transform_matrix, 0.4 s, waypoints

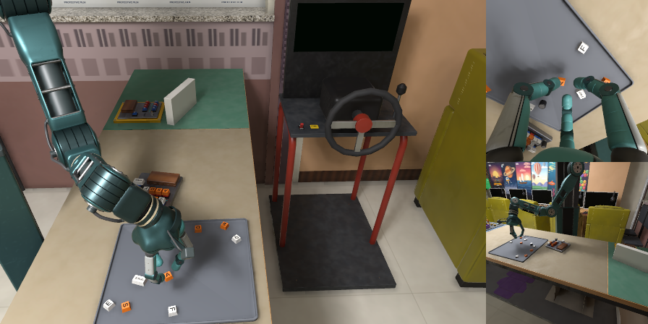R 115 -465 870, 0 1 -100, -93 38 1, 26, tips 0 -21 153, 19 11 153, -19 11 153. Base. Camera -61 -949 1495, 50 64 -58, 79 -62 1
matrix: -0.376 -0.927 -0.001 0.115 -0.927 0.376 0.013 -0.465 -0.011 0.006 -1.000 0.870; gripper: 0.026; thumb: 0.000 -0.021 0.153; index: 0.019 0.011 0.153; middle: -0.019 0.011 0.153
base: 0.000 0.000 0.000

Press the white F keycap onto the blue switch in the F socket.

matrix: -0.392 -0.920 0.000 0.099 -0.920 0.392 0.001 -0.525 -0.001 0.000 -1.000 0.852; thumb: 0.000 -0.022 0.153; index: 0.019 0.010 0.153; middle: -0.019 0.010 0.153
